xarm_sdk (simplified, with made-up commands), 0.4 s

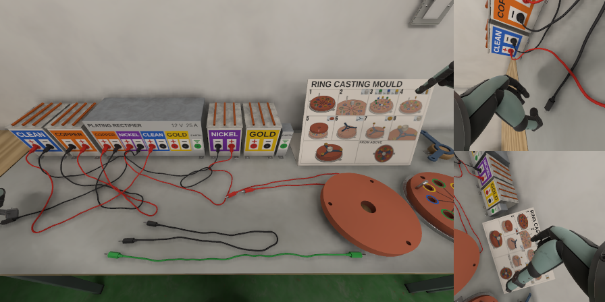R 471 -409 343, 11 -27 -96, 93 36 0, 61, tips 13 -11 103, 13 89 104, 5 37 63. L 392 628 49, -21 42 -88, -90 -44 0, 15, tips 14 -20 90, 14 -59 91, 6 -36 62. Base. Head 0 34. Camera 183 0 507, 70 0 -72, 0 -100 0
right.set_servo_cartesian([470.6, -409.0, 343.4, -180.0, 17.1, 111.3])
right.set_gripper_position(642)
right.move_thumb(12.8, -10.6, 103.2)
right.move_index(13.0, 88.9, 103.9)
right.move_middle(5.0, 36.8, 62.5)
left.set_servo_cartesian([391.6, 627.6, 48.9, 179.8, 28.1, -64.3])
left.set_gripper_position(154)
left.move_thumb(13.9, -20.4, 90.3)
left.move_index(14.0, -59.2, 91.4)
left.move_middle(5.5, -36.1, 62.3)
base.move(0.0, 0.0, 0.0)
head.move(0.0, 34.4)

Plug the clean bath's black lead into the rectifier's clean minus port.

right.set_servo_cartesian([470.6, -409.1, 343.4, -180.0, 17.1, 111.3])
right.set_gripper_position(638)
right.move_thumb(12.6, -10.3, 103.3)
right.move_index(13.4, 89.0, 104.2)
right.move_middle(4.8, 36.4, 63.2)
left.set_servo_cartesian([387.1, 630.5, 23.9, 179.8, 28.2, -64.4])
left.set_gripper_position(155)
left.move_thumb(13.6, -20.3, 90.4)
left.move_index(13.6, -59.2, 91.3)
left.move_middle(5.5, -36.9, 61.6)
